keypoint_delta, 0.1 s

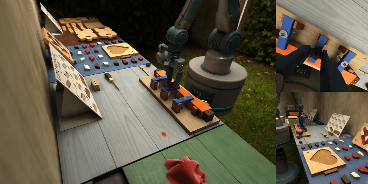R 185 487 791, 0 100 0, -61 0 79, 35. Base. Camera 597, 2 58 82, 100 -3 0

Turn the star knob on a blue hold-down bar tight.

R499500501508500492493500507 B500500500
